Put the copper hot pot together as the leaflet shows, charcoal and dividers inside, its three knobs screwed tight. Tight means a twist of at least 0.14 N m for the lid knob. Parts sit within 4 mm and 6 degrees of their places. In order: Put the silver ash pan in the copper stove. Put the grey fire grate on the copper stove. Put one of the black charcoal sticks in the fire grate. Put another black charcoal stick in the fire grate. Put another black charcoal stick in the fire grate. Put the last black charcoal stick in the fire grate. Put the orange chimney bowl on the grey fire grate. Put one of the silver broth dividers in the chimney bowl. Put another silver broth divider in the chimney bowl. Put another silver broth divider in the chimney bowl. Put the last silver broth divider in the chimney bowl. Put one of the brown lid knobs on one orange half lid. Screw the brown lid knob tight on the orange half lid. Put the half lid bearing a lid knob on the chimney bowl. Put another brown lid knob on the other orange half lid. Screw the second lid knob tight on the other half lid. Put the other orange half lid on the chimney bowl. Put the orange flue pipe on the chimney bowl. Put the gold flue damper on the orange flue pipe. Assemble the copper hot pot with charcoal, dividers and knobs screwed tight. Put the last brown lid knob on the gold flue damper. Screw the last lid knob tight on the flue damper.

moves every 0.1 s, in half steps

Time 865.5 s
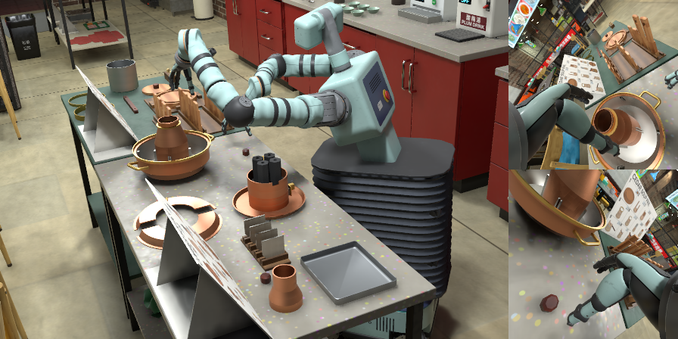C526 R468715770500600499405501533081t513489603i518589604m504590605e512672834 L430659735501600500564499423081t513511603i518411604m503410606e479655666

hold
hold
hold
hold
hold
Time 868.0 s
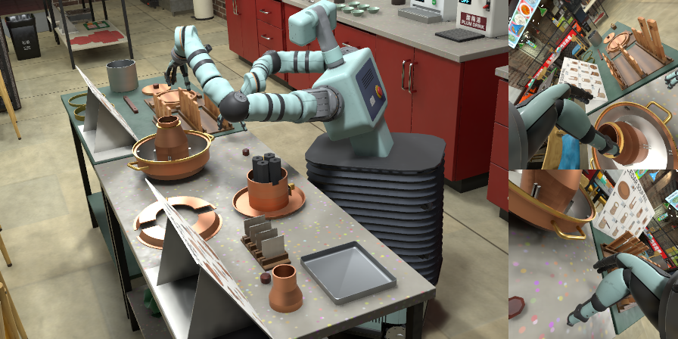C526 R464714782500600500405500532081t513489603i518589604m504590605e507672846 L425658746501600500565500424081t513511603i518411604m503410606e475655678

hold
hold
hold
hold
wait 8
B496504500
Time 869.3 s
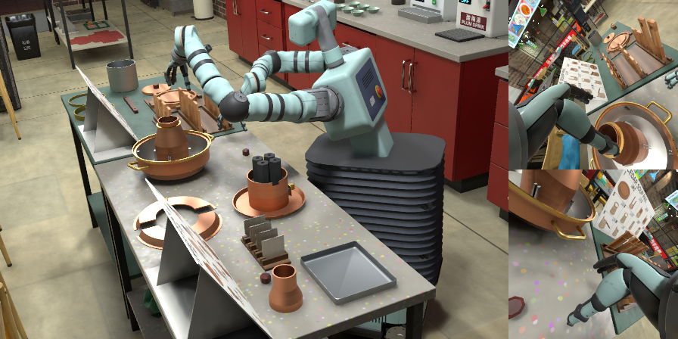C526 R464714781500600500405500532081t513489603i518589604m504590605e507672846 L425658746501600501565500424081t513511603i518411604m503410606e475655678

B487513500
B478521499
B477523499
B484517500
hold
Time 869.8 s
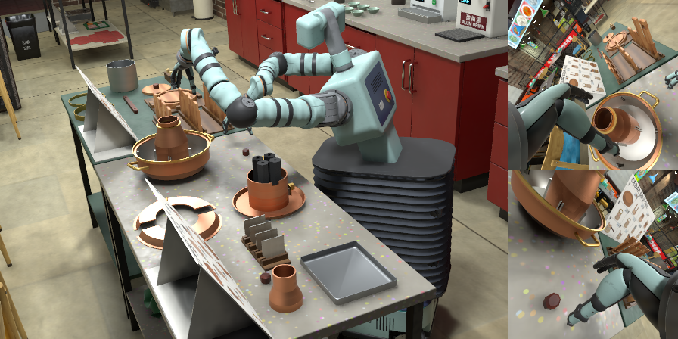C526 R470713768499600501405499532081t513489603i518589604m504590605e512672834 L432657732500600501565501424081t513511603i518411604m503410606e480655666

hold
hold
hold
hold
hold
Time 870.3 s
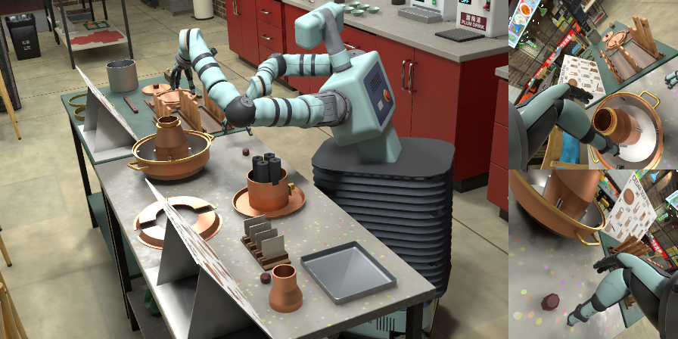C526 R469714770500600500405500532081t513489603i518589604m504590605e512672834 L430658735501600500564500424081t513511603i518411604m503410606e480655666

hold
hold
hold
hold
hold
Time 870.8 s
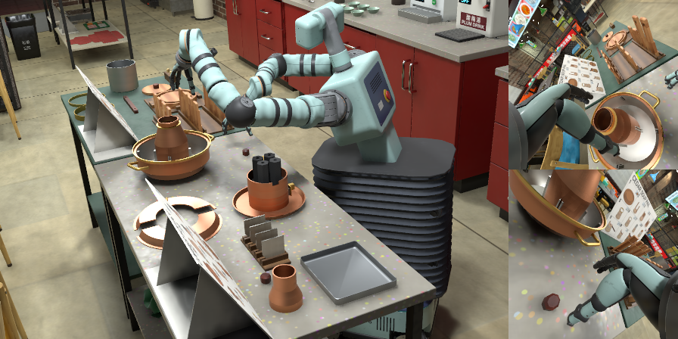C526 R469714770500600500405500532081t513489603i518589604m504590605e512672834 L430658734501600500564500424081t513511603i518411604m503410606e479655666

hold
hold
B504496500
B513486500
B522478500
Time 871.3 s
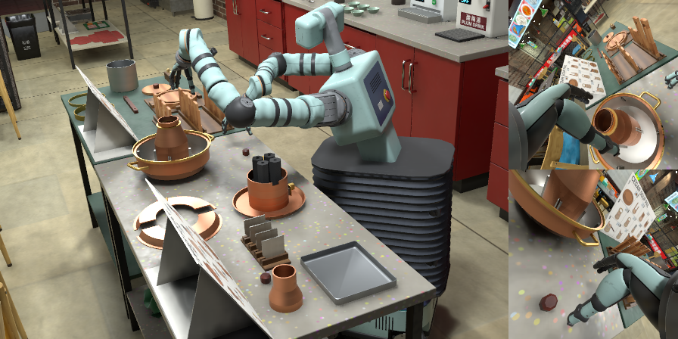C526 R468714771500600501405500532081t513489603i518589604m504590605e511672838 L430658736500600501565501424081t513511603i518411604m503410606e478655670

B523476500
B517482499
hold
hold
hold
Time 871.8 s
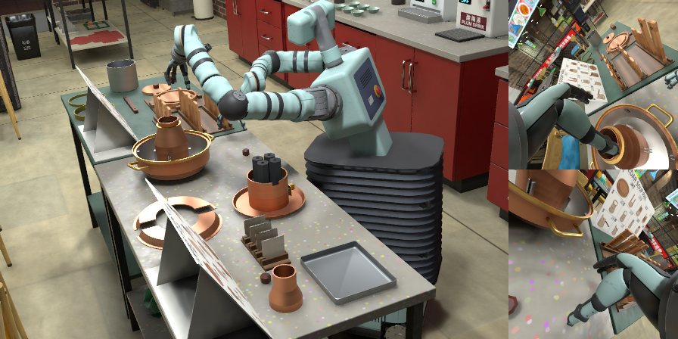C526 R464714783500600500405500532081t513489603i518589604m504590605e507672847 L426658748500600500564500423081t513511603i518411604m503410606e475655679

hold
hold
hold
hold
hold
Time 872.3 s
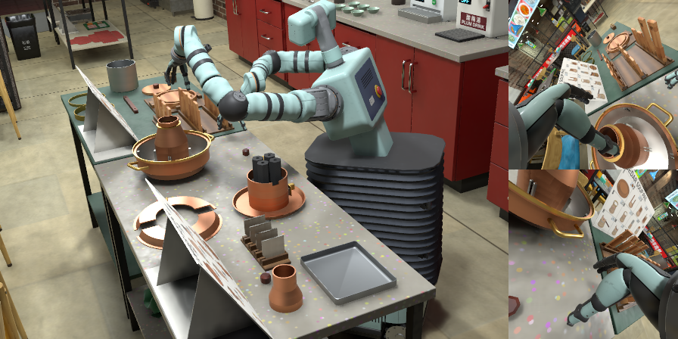C526 R464714783500600500405500533081t513489603i518589604m504590605e507672847 L425658748501600500564500423081t513511603i518411604m503410606e474655679

hold
hold
hold
hold
hold
